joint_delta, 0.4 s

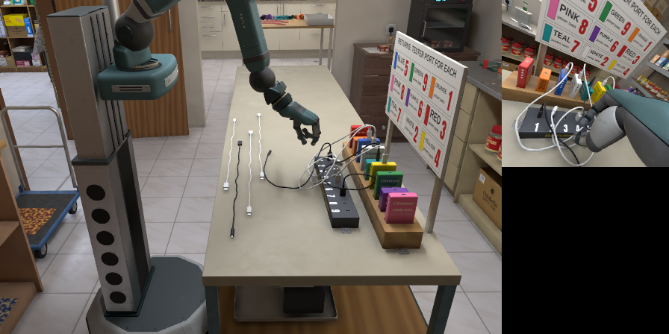R joints 16 45 119 -28 19, 583 -125 134, 18 15 -97, 85 -52 7, 6, tips 15 31 124, 16 60 125, 6 44 74. Torso joints 800. Base. Camera 438 -1291 639, -3 89 -45, 100 2 -1

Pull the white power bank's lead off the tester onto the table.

R515556475509506501t500500500i499503501m500500500 B500500500
